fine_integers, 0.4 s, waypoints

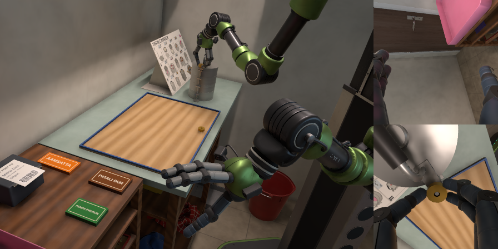R 268 -718 207, 0 0 -100, -54 84 0, 24, tips 0 -22 143, 12 19 145, -12 21 146. L 565 316 294, 92 19 -34, -33 -6 -94, 126, tips 0 75 145, 12 -74 147, -12 -74 147. Base. Camera 672 670 663, -22 -84 -49, -97 19 12
26790,-71802,20720,8840,-30114,6,2439,0,-2161,14325,1152,1860,14550,-1151,2117,14599,56521,31619,29378,-15642,12859,-9022,12610,0,7519,14543,1152,-7407,14654,-1152,-7407,14654,0,0,0

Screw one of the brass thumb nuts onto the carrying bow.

26864,-71248,23176,9232,-29992,-27,2533,0,-2260,14325,1151,1860,14450,-1152,2117,14499,56505,31636,29383,-15648,12855,-9030,12610,0,7519,14542,1152,-7410,14652,-1151,-7410,14652,-11,-7,2
